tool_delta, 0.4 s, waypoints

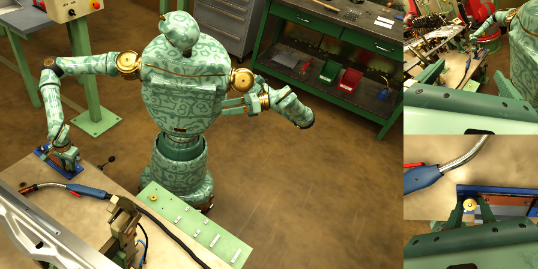R -466 1099 851, -2 100 0, -95 -1 31, 35. L 160 694 847, -96 29 -3, 10 41 91, 110. Base. Camera 1824, 8 70 71, 99 -11 0

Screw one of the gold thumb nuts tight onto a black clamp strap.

R500500500500501403500 L500500500 B500500500
